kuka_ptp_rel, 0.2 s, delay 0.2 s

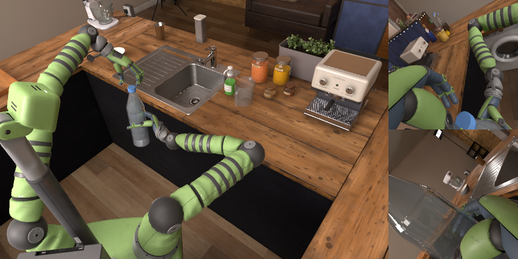R joints -118 -69 -111 127 -29 -26 27, 624 -72 189, 22 98 0, 98 -22 0, 76, tips 13 -3 146, 22 88 144, 5 88 145. L joints -31 49 -5 37 22 90 -75, 642 -101 404, 6 -4 -100, 24 97 -2, 66, tips 15 -1 145, 23 -82 143, 6 -83 144. Torso joints 504. Camera -459 -363 1110, 73 0 -69, -8 -99 -8

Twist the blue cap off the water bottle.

R: GRIP(61.1)
L: PTP_REL {A1 0.15, A2 0.32, A3 -0.06, A4 0.09, A5 0.16, A6 0.21, A7 0.09}
L: GRIP(64.3)
L: SET_thumb({thumb_x 0.0, thumb_y 2.2, thumb_z -0.1})
L: SET_middle({middle_x 0.0, middle_y 1.6, middle_z 0.5})
